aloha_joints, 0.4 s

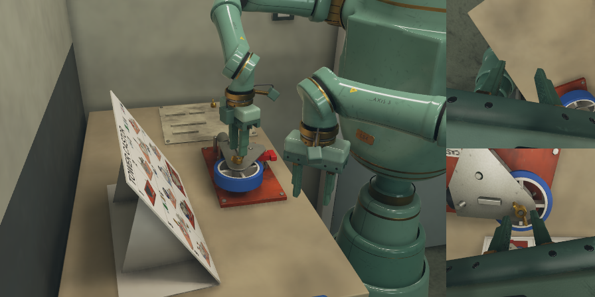R joints 104 27 -116 101 -109 80 -132, 453 -118 120, 1 0 -100, -2 100 0, 32. L joints 86 38 -88 105 117 -108 -46, 449 156 144, -1 0 -100, 54 -84 0, 49. Torso joints 390. Base. Camera 938 689 625, -42 -77 -47, -88 48 0
[1.495, 0.660, -1.531, 1.833, 2.042, -1.882, -0.795, 0.45, 1.814, 0.472, -2.022, 1.765, -1.902, 1.390, -2.311, 0.29, 0.390, 0.000, 0.000, 0.000]

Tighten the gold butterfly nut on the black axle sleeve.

[1.495, 0.660, -1.531, 1.834, 2.042, -1.882, -0.796, 0.45, 1.797, 0.443, -2.077, 1.738, -1.885, 1.318, -2.783, 0.29, 0.390, 0.000, 0.000, 0.000]
